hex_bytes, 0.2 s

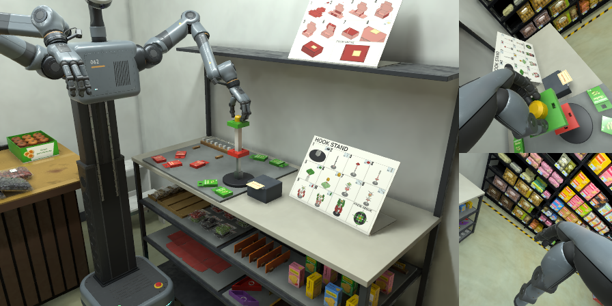R -465 216 1147, 0 100 0, 67 0 -74, 96, tips 17 -13 122, 29 106 123, 6 107 125, -18 107 121. L 33 464 1721, -12 99 9, -76 -14 63, 38, tips 17 -20 124, 26 -74 124, 6 -74 125, -13 -40 67. Base. Camera 806, 0 35 94, 100 1 0

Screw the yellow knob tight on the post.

8008008008008008000008008008008008008008008008008008008007FF7FD80A7F987D49E9AD800800800800800800800800800800800800800800800
